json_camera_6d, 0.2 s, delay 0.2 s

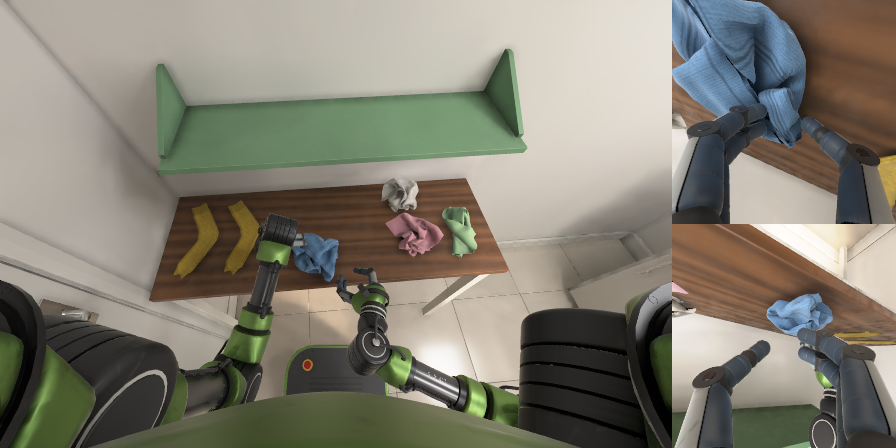R 42 151 717, -36 -30 88, -80 58 -12, 29, tips 0 -24 145, 12 23 147, -12 23 147. L -144 70 846, 27 16 95, -94 26 22, 37, tips 0 28 145, 12 -26 146, -12 -26 147. Base. Camera 1611, 0 -52 -85
{"right": {"position": [0.042, 0.151, 0.717], "rotation": [0.480, 0.752, 0.451, -0.802, 0.585, -0.122], "gripper": 0.029, "thumb": [0.000, -0.024, 0.145], "index": [0.012, 0.023, 0.147], "middle": [-0.012, 0.023, 0.147]}, "left": {"position": [-0.144, 0.070, 0.846], "rotation": [0.213, 0.952, -0.221, -0.939, 0.262, 0.224], "gripper": 0.037, "thumb": [0.000, 0.028, 0.145], "index": [0.012, -0.026, 0.146], "middle": [-0.012, -0.026, 0.147]}, "base": [0.000, 0.000, 0.000]}

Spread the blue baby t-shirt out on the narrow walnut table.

{"right": {"position": [0.042, 0.151, 0.716], "rotation": [0.480, 0.752, 0.452, -0.802, 0.585, -0.122], "gripper": 0.029, "thumb": [0.000, -0.024, 0.146], "index": [0.012, 0.023, 0.147], "middle": [-0.012, 0.023, 0.146]}, "left": {"position": [-0.146, 0.071, 0.849], "rotation": [0.212, 0.952, -0.221, -0.939, 0.261, 0.224], "gripper": 0.028, "thumb": [0.000, 0.023, 0.145], "index": [0.012, -0.022, 0.146], "middle": [-0.012, -0.021, 0.147]}, "base": [0.000, 0.000, 0.000]}
